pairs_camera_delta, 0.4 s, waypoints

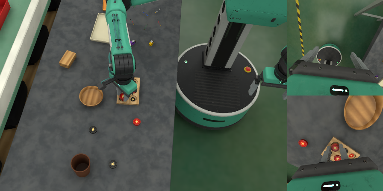R -84 -1 1271, -6 51 86, -68 -65 34, 29. L 437 -7 1108, -7 51 86, -99 -12 0, 110. Camera 1129, 7 -51 -86

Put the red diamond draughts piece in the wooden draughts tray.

R: position x=-1 y=+5 z=+8 grip=-8 | L: position x=+0 y=+0 z=+0 rotation rx=-0.1 ry=+0.0 rz=+0.0
